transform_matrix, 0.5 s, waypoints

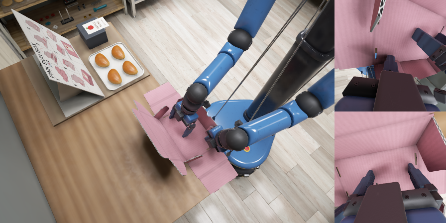R 585 -47 918, 27 0 -96, 0 -100 0, 94. L 513 73 924, 0 -42 -91, -1 -91 42, 0. Base. Camera 868 263 1866, -26 -37 -89, -84 54 2
right matrix: 0.962 -0.001 0.274 0.585 -0.001 -1.000 0.000 -0.047 0.274 -0.001 -0.962 0.918; gripper: 0.094
left matrix: 1.000 -0.005 0.004 0.513 -0.003 -0.910 -0.416 0.073 0.006 0.416 -0.910 0.924; gripper: 0.000
base: 0.000 0.000 0.000

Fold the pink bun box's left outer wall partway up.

right matrix: 0.965 0.001 0.261 0.583 0.000 -1.000 0.003 -0.048 0.261 -0.003 -0.965 0.903
left matrix: 0.939 -0.023 0.344 0.499 0.070 -0.964 -0.255 0.147 0.338 0.263 -0.904 0.924
